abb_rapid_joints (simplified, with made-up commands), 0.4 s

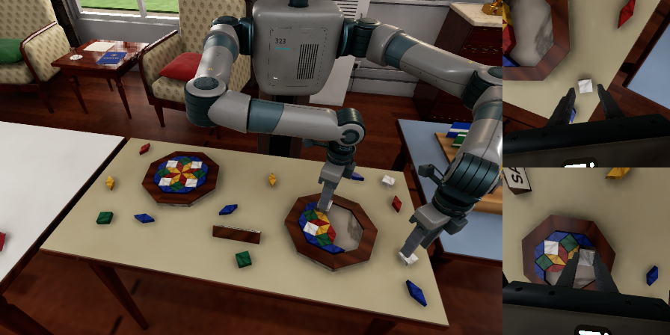R joints 89 7 -94 91 -92 87 23, 573 72 63, 0 -1 -100, -87 49 -1, 34. L joints 90 36 -96 76 -88 84 -116, 720 276 58, 0 -1 -100, -42 91 -1, 51. Torso joints 643. Base. Camera 1113 -145 695, -73 0 -68, -1 100 1
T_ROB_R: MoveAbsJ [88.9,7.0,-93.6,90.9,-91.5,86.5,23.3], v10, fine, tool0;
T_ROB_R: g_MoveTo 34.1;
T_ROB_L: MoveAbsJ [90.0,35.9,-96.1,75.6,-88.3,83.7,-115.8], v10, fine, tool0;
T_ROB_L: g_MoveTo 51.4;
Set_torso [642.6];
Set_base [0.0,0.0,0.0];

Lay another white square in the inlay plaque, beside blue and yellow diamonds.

T_ROB_R: MoveAbsJ [88.8,6.7,-93.6,90.5,-91.8,86.3,23.5], v10, fine, tool0;
T_ROB_R: g_MoveTo 24.2;
T_ROB_L: MoveAbsJ [89.9,35.9,-96.1,75.5,-88.4,83.6,-115.9], v10, fine, tool0;
Set_base [-0.1,0.0,0.0];
